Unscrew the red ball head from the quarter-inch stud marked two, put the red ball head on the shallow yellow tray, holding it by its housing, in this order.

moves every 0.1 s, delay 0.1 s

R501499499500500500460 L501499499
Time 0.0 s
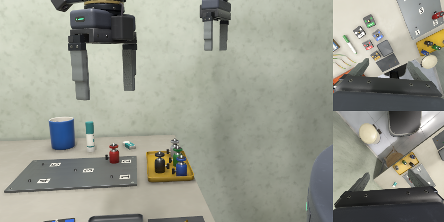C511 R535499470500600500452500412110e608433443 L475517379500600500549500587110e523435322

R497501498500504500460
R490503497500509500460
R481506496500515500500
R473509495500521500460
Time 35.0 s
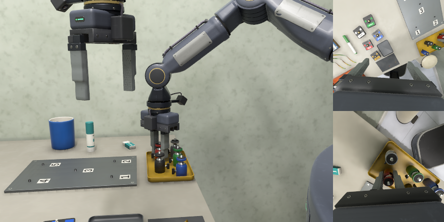C511 R495574461500600500571500430027e558468456 L475517379500600500549500587110e523435322

hold
R500499499500500500512
hold
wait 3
R501499500
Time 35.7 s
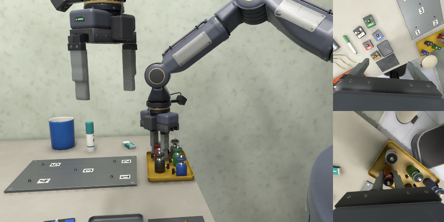C511 R494574461500600500571500430027e557469456 L475517379500600500549500587110e523435322

hold
hold
R501496499
R501486499
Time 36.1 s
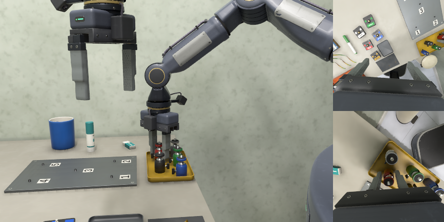C511 R494574462500600500571500430039e557469456 L475517379500600500549500587110e523435321

R501474499
R501461500
R501452500
R501448499
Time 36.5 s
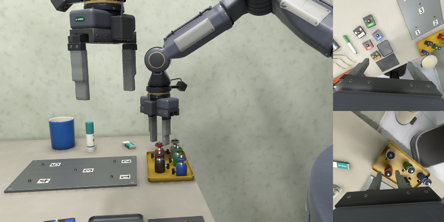C511 R495561462500600500571500430039e561463455 L475517379500600500549500587110e523435321

R501452499
R500461500
R500475500
R501489499
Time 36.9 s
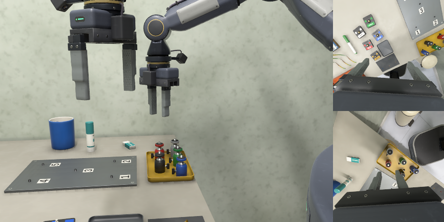C511 R494542461500600500571500430039e567455452 L475517379500600500549500587110e523435321

R501497499
hold
hold
hold
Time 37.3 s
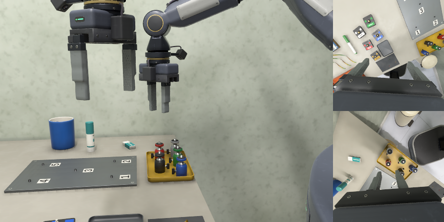C511 R494541461500600500571500430039e567454452 L475517379500600500549500587110e523435322

hold
hold
hold
hold
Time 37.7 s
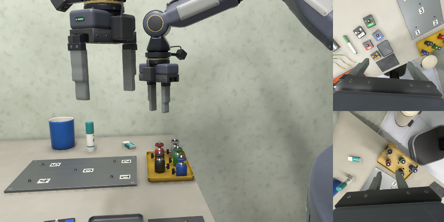C511 R494541461500600500571500430039e567454452 L475517379500600500549500587110e523435322

done
